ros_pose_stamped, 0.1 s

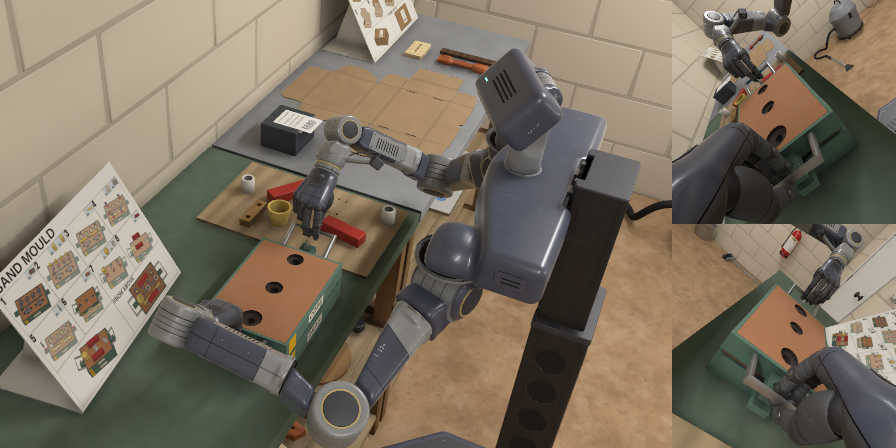R 453 -42 963, 2 18 -98, -1 98 18, 0, tips 15 44 123, 24 54 125, 6 52 124, -10 43 56, -22 42 51. L 441 351 967, 3 -16 -99, 1 99 -16, 0, tips 15 -40 124, 20 -55 125, 4 -54 126, -12 -58 121, -28 -54 109. Base. Camera -123 1276 2109, 29 -73 -61, -91 -42 7
right_pose: {position: {x: 0.4530, y: -0.0421, z: 0.9629}, orientation: {x: -0.005, y: 0.996, z: 0.090, w: 0.012}}
right_gripper: {position: 0.0000}
right_thumb: {thumb_x: 0.0149, thumb_y: 0.0440, thumb_z: 0.1226}
right_index: {index_x: 0.0244, index_y: 0.0541, index_z: 0.1251}
right_middle: {middle_x: 0.0055, middle_y: 0.0518, middle_z: 0.1241}
right_ring: {ring_x: -0.0100, ring_y: 0.0430, ring_z: 0.0556}
right_little: {little_x: -0.0217, little_y: 0.0416, little_z: 0.0511}
left_pose: {position: {x: 0.4411, y: 0.3512, z: 0.9669}, orientation: {x: 0.002, y: 0.997, z: -0.080, w: 0.013}}
left_gripper: {position: 0.0000}
left_thumb: {thumb_x: 0.0152, thumb_y: -0.0403, thumb_z: 0.1236}
left_index: {index_x: 0.0201, index_y: -0.0549, index_z: 0.1253}
left_middle: {middle_x: 0.0043, middle_y: -0.0544, middle_z: 0.1255}
left_ring: {ring_x: -0.0122, ring_y: -0.0579, ring_z: 0.1214}
left_little: {little_x: -0.0281, little_y: -0.0542, little_z: 0.1089}
base: {forward: 0.0000, left: 0.0000, turn_left: 0.000}

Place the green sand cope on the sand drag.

right_pose: {position: {x: 0.4521, y: -0.0430, z: 0.9624}, orientation: {x: -0.007, y: 0.996, z: 0.091, w: 0.014}}
right_thumb: {thumb_x: 0.0180, thumb_y: 0.0784, thumb_z: 0.1024}
right_index: {index_x: 0.0183, index_y: 0.0311, index_z: 0.1131}
right_middle: {middle_x: 0.0047, middle_y: 0.0348, middle_z: 0.1132}
right_ring: {ring_x: -0.0101, ring_y: 0.0432, ring_z: 0.0552}
right_little: {little_x: -0.0213, little_y: 0.0416, little_z: 0.0512}
left_pose: {position: {x: 0.4402, y: 0.3514, z: 0.9670}, orientation: {x: -0.002, y: 0.997, z: -0.080, w: 0.014}}
left_thumb: {thumb_x: 0.0196, thumb_y: -0.0792, thumb_z: 0.0997}
left_index: {index_x: 0.0196, index_y: -0.0328, index_z: 0.1143}
left_middle: {middle_x: 0.0048, middle_y: -0.0439, middle_z: 0.1200}
left_ring: {ring_x: -0.0116, ring_y: -0.0532, ring_z: 0.1192}
left_little: {little_x: -0.0254, little_y: -0.0495, little_z: 0.1075}
base: {forward: 0.0000, left: 0.0002, turn_left: 0.000}
